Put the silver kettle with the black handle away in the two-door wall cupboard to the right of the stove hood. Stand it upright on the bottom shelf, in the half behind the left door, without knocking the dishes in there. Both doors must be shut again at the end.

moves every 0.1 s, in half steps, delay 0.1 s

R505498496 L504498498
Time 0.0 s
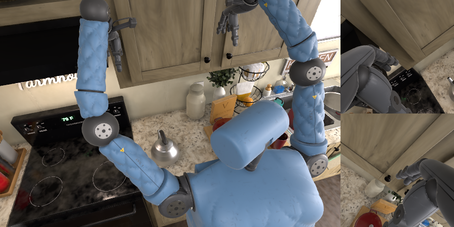C544 R551578433500600500476500597096t517487622i529606624m506607625r482607621e602586379 L448584409500600500524500403096t517513622i529394623m506393625r482393621e449593334

E491493
R504498498 E473478
E456465
E455464
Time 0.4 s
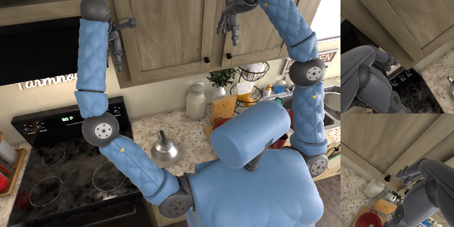C544 R551578433500600500476500597096t517487622i529606624m506607625r482607621e601586379 L448584409500600500524500403096t517513622i529394623m506393625r482393621e449594335

hold
L505496496
hold
hold
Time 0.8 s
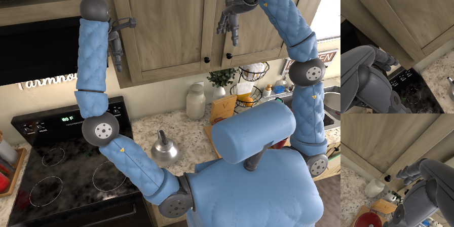C544 R551578433500600500476500597096t517487622i529606624m506607625r482607621e601586379 L448584409500600500524500403096t517513622i529394623m506393625r482393621e449594335

hold
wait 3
Lm500513500r500505501
Lm500539491r502527499
Li500501500m500557469r505559479
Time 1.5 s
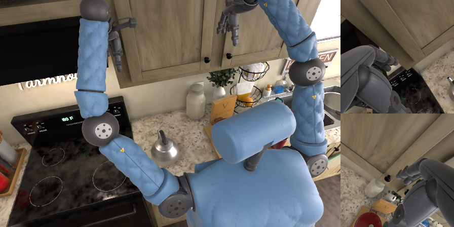C544 R551578433500600500476500597096t517487622i529606624m506607625r482607621e601586379 L448584409500600500524500403096t517513622i529394623m506400625r482396622e449593334

Lm500548455r504559453
Lm500525460r502537449
hold
Lm500501492
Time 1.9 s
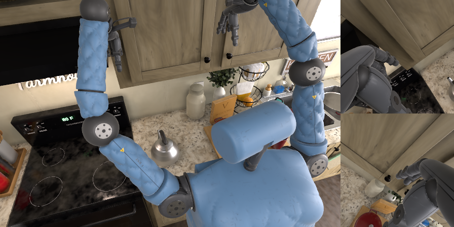C544 R551578433500600500476500597096t517487622i529606624m506607625r482607621e601586379 L448584409500600500524500403071t517513622i529395624m506456579r487460574e449593334

Lr500500496
R506498496 L503500493502500501500t500496501i499509501
R513498495 L505506480505500498500t500490502i499515502
R525498494 L505516462511502496500t500489501i499516501
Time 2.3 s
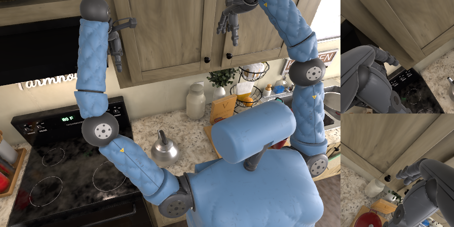C544 R551578433500600500476500597096t517487622i529606624m506607625r482607621e603585379 L448585408500600501524501403066t517511623i528400624m506456575r487460567e446594332

R537498493 L507528439518504495500t500488500i499513500
R545498493 L508538424523504493500t500488500i499511500
R554496493 L506548412527506491500t500487500i499510500
R561496493 L505558410528508489500t500487500i500505500
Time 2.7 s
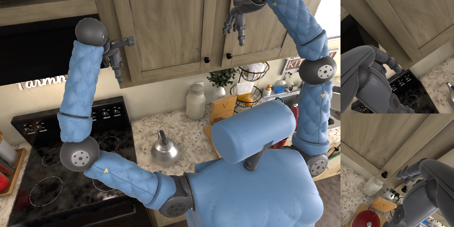C544 R558578433500600500476500597096t517487622i529606624m506607625r482607621e610584378 L449591397504599513523512403045t517497623i527416625m506456575r487460567e434603318

R560498495 L506566414527510486500t500495500i500504500
R552498498 L502572421527510484500t500497500
R538498498 L497578432528512482500t500499500
R523498498 L494584444526514482500t500497500
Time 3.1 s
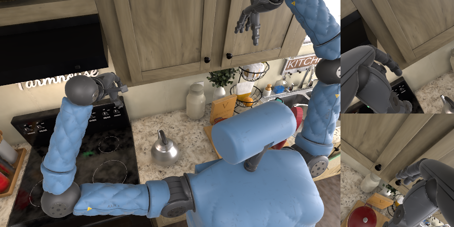C544 R571578432500600500476500597096t517487622i529606624m506607625r482607621e623585378 L450607378517591537518534408032t517487624i526422625m506456575r487460567e416639300

R512498497500502500500 L490588460524516478500t500498500i500503500r500500499
L491588478524516478500t500494500i499507499m500500497r500500497e503662488
L493588501521518479500t500499500i500499500m500500501r500499500e520652492
L494588522519518478500m500500501r500500501
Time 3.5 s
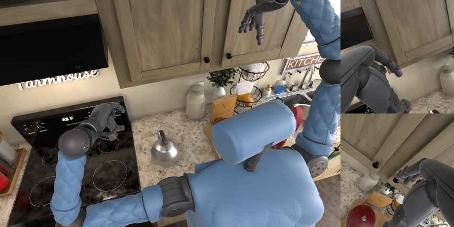C544 R572578432500600500477500597096t517487622i529606624m506607625r482607621e624585378 L448624371534580550515548414027t517484624i526426625m506456574r487460566e415667298

L501582545518518480500
L506576563517518484500
L513564575517516488500t500501500
L520552583515514492500
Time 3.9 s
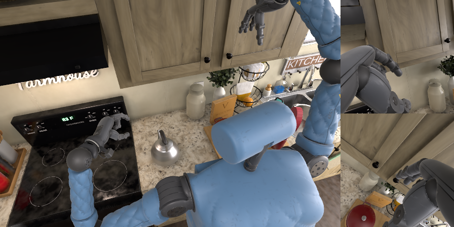C544 R573578432500600500477500597096t517487622i529606624m506607625r482607621e624585378 L448645383554564555510559420029t517484624i526423625m506456575r487460567e424696299

L529540589515512496500
L536530592514508498500
L545520592514504502500
L551512589515502505500
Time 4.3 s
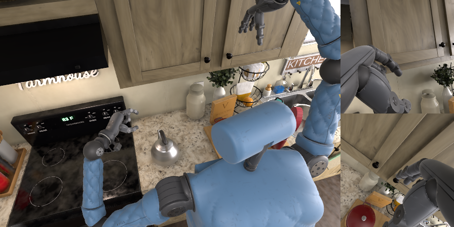C544 R572578432500600500477500597096t517487622i529606624m506607625r482607621e624584378 L455653404561556556506567426029t517485624i526422625m506456575r487460567e423696305

L553504583516502508500
L556498578516500508500
L561494576518496509500
L566490576519496511500
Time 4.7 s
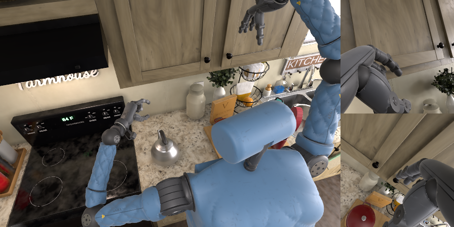C544 R573578432500600500477500597096t517487622i529606624m506607625r482607621e625584378 L465655420559553561501575434029t517485624i526422625m506456575r487460567e419690314

L574484573520494514500
L579478571520492514500e551552622
L582474566522492515500e565552620
L583474562524492516500
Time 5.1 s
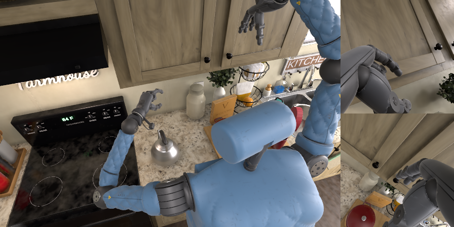C544 R572578432500600500477500597096t517487622i529606624m506607625r482607621e624585378 L481653437552548570496584445029t517485624i526422625m506456575r487460567e425696336

L586470557524490516500
R503498495 L588468553524488516500
L588468548526488515500
L591468546526488515500
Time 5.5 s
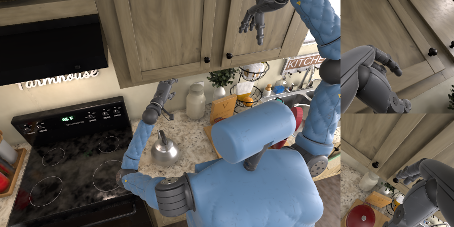C544 R573578432500600500477500597096t517487622i529606624m506607625r482607621e624585378 L500647451542541581488591460029t517485624i526422625m506456575r487460567e442703359

L593466542527488517500
L593466538527488517500
L592464535527490517500
L594464531530490516500
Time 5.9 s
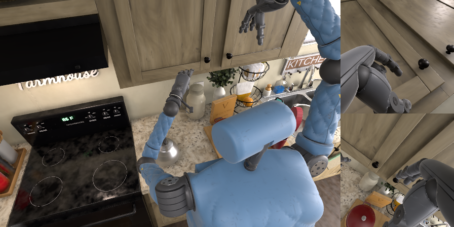C544 R573578432500600500477500597096t517487622i529606624m506607625r482607621e624585378 L522639463529526592478595480029t517485624i526422625m506456575r487460567e468705377

L589466527528488516500
L582468524524490514500e580486527
L561474516520494509500e548482521
L536482508514496507500e523484513
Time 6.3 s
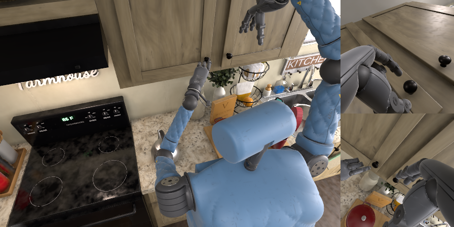C544 R573578432500600500477500597096t517487622i529606624m506607625r482607621e624585378 L541631470520510598467594497029t517485624i526422625m506456575r487460567e485702383

L515490501e510490507
L502494496e503496504
hold
hold
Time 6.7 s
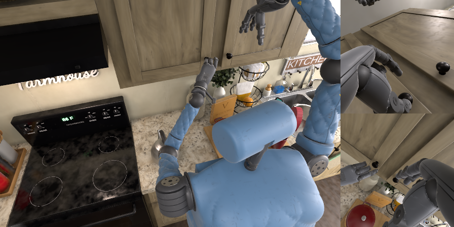C544 R573578432500600500477500597096t517487622i529606624m506607625r482607621e624585378 L545629471518506598465594501029t517485624i526422625m506456575r487460567e486701384

hold
hold
R498498495
R497496492 L496496494
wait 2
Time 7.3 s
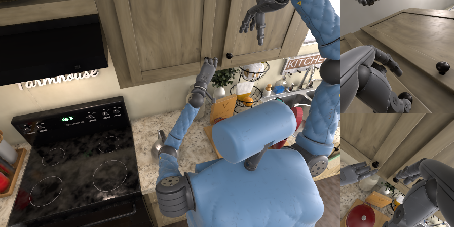C544 R573578432500600500477500597096t517487622i529606624m506607625r482607621e624585377 L544629471518506598465594501029t517485624i526422625m506456575r487460567e486701384

hold
L498496504
L495496511e493488506
L491498523e487480509
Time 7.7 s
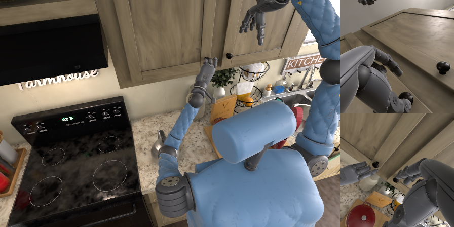C544 R573578432500600500477500597096t517487622i529606624m506607625r482607621e624584377 L544629472518506598465594501029t517485624i526422625m506456575r487460567e485700385

L489498532e486476511
L489498537502498501500e490474513
L490498535e492476512
L492498525e496482509
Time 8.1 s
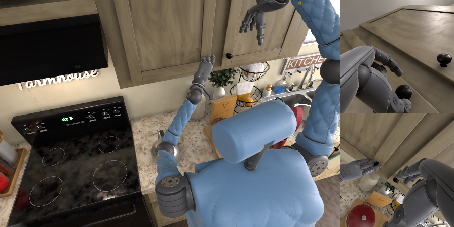C544 R573578432500600500477500597096t517487622i529606624m506607625r482607621e624584377 L542629480517505598465594501029t517485624i526422625m506456575r487460567e483695387

L494496513e497488505
L496496505
hold
hold
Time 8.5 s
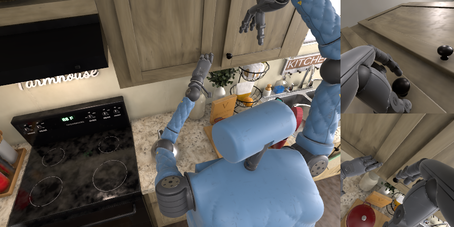C544 R573578432500600500477500597096t517487622i529606624m506607625r482607621e624584377 L541629483518505598465594501030t517485624i526422625m506456575r487460567e482693388

Lt500497500i500503500
Lt499495500i499505500
L499498497
Lt499495500i499505500
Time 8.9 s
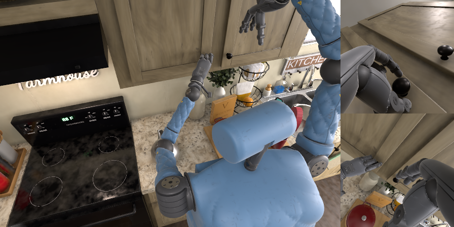C544 R573578432500600500477500597096t517487622i529606624m506607625r482607621e624584377 L541629483517506598465594501026t517483624i526426625m506456575r487460567e482693388

Lt500496500i500505500
Lt500496500i500505500
Lt500496500i500506500
Lt500496500i500506500
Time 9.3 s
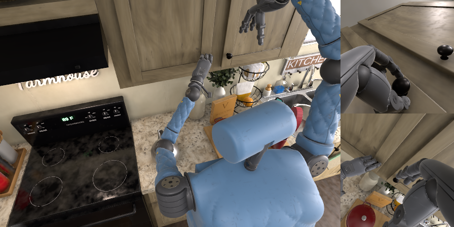C544 R573578432500600500477500597096t517487622i529606624m506607625r482607621e624584377 L541629483517506598465594501019t517479624i525432625m506456575r487460567e482693388

Lt500495500i500506500
Lt500495500i500501500
Lt500499500i500503499
Lt501488497i499514495m500500498r500500498
Lt502477493i498525490m500500497r500500497
Lt503470489i498531485
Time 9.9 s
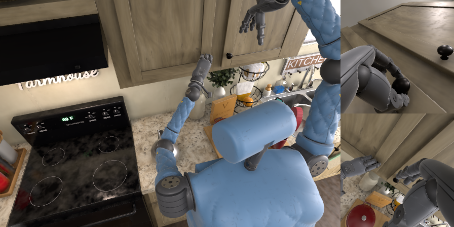C544 R573578432500600500477500597096t517487622i529606623m506607625r482607621e624584377 L541629483517505598465594501012t517474624i525436625m506456574r487460566e482693388

Lm500500497r500500497
Li498531486m500500497r500500497
Lm500500497r500500497
Lm500500497r500500497
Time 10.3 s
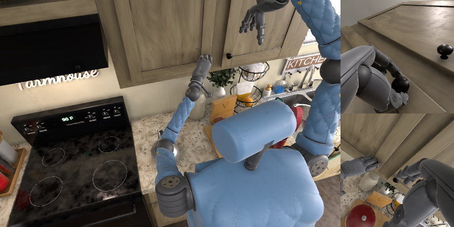C544 R573578432500600500477500597096t517487622i529606624m506607625r482607621e624584377 L541630483517506598465594501009t517472623i525436625m506456571r487460563e483693388

hold
Li498531485m500500497r500499497
L500496491500502500500
L501496485500504500500m500500497r500499498
L502496472501508503500
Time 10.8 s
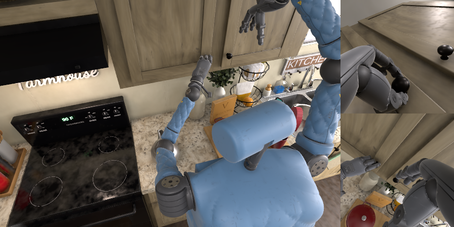C544 R573578432500600500477500597096t517487622i529606624m506607625r482607621e624584377 L541630483519506598466594501009t517472623i525436625m506456566r487459558e482693388

L504496455501512503500m500499498r500499499
L503496433500518500500
L502496421500524500500
L497496414499528502500
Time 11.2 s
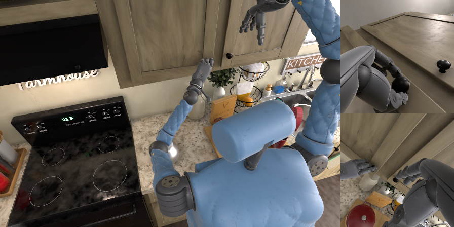C544 R573578431500600500477500597096t517487622i529606624m506607625r482607621e625584377 L543630470531506595467594505010t517472623i525437625m506455564r487458557e472694385

L493496408499530502500
L488496404499532502500
L483496401499534502500
L478496401500534500500
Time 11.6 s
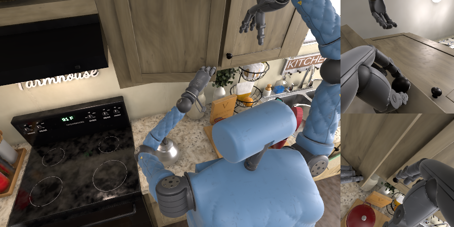C544 R573578432500600500477500597096t517487622i529606624m506607625r482607621e624584377 L542630449552507585468594512010t517472623i525436625m506455564r487458557e454692378

L473496403500532500500
L468496405500532500500
L462496407500532500500
L459496410502532501500
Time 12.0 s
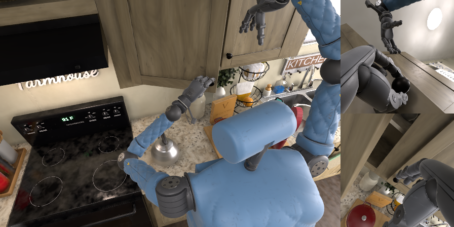C544 R573578432500600500477500597096t517487622i529606624m506607625r482607621e624584377 L536630427571508570472594518010t517472623i525436625m506455564r487458557e438688367

L454496411502532501500
L447496415502532501500
L444496418500532500500
L440496421500530500500e455472423
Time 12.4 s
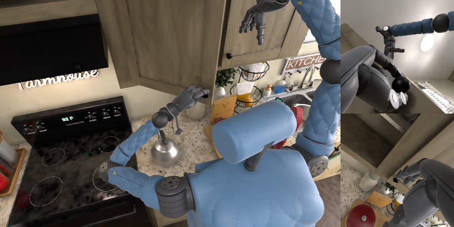C544 R573578431500600500477500597096t517487622i529606624m506607625r482607621e624584377 L526630408585509552476594523010t517472623i525436625m506455564r487458557e424681350

L437496423503530499500
L432496428505526498500
L429496431505520498500
L425498433504514495500
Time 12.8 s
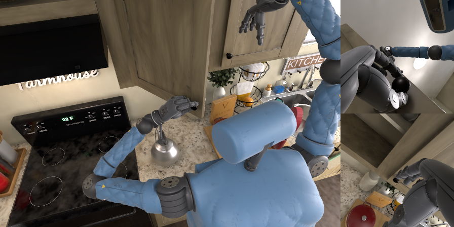C544 R573578432500600500477500597096t517487622i529606624m506607625r482607621e624585378 L512630390593508536481594529010t517472623i525436625m506455564r487458557e416676331

L422498436508508493500
L418498439509504491500
L417500443509500491500
L417500447510498489500
